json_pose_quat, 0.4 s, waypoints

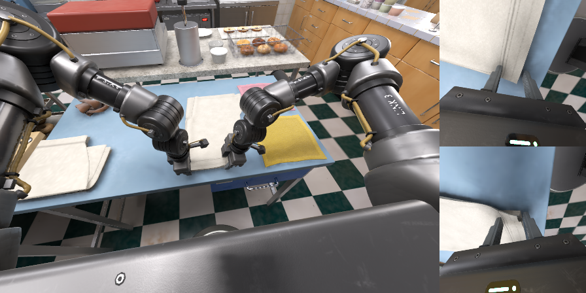R 413 -81 858, 12 27 -95, -99 0 -12, 44. L 411 72 856, 12 -5 -99, -99 0 -12, 44. Base. Head -9 54. Camera 121 -11 1376, 58 -9 -81, -15 -99 0
{"right": {"position": [0.413, -0.081, 0.858], "rotation": [0.140, -0.704, 0.694, 0.055], "gripper": 0.044}, "left": {"position": [0.411, 0.072, 0.856], "rotation": [0.025, -0.705, 0.706, -0.063], "gripper": 0.044}, "base": [0.000, 0.000, 0.000], "head": [-0.149, 0.948]}

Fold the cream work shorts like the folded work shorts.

{"right": {"position": [0.416, -0.080, 0.855], "rotation": [0.149, -0.704, 0.692, 0.050], "gripper": 0.036}, "left": {"position": [0.413, 0.072, 0.853], "rotation": [0.032, -0.704, 0.706, -0.072], "gripper": 0.037}, "head": [-0.147, 0.948]}
